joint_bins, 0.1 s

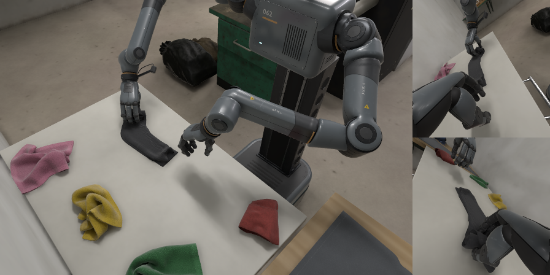R joints 53 91 -81 105 133 -18 -55, 537 -333 144, 12 12 -99, 71 69 17, 30, tips 17 24 123, 26 68 124, 6 72 124, -14 68 121. L joints 47 43 -51 111 69 -69 -8, 520 8 215, -3 9 -100, -27 96 10, 34, tips 17 -22 124, 26 -73 125, 6 -72 124, -15 -73 121. Torso joints 637. Base. Camera 941 459 953, -48 -47 -74, -71 71 0

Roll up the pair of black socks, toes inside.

126 128 130 128 130 127 126 63 128 130 128 128 127 128 128 127 128 128 127 128 128 128 128 128 128 128 128 91 128 128 128 128 128 128 128 128 128 128 128 128 128 128 128 128
